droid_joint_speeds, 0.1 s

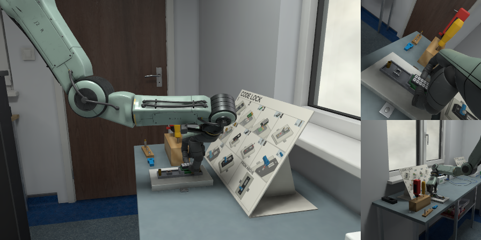R joints -10 22 68 39 -106 -101, 496 194 38, -13 2 -99, -47 88 8, 11, tips 23 35 129, 24 75 131, 8 54 76, -13 52 67. Torso joints 720. Base. Camera 624 -615 398, -18 95 -24, 98 19 -1

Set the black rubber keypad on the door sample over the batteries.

[0.01, -0.01, 0.01, 0.00, 0.00, -0.01, 1.00, 0.000, 0.000, 0.000, 0.000, 0.000, 0.000, 0.000, 0.000, 0.000, 0.000, 0.000, 0.000, 0.000, 0.000, 0.000, 0.00]
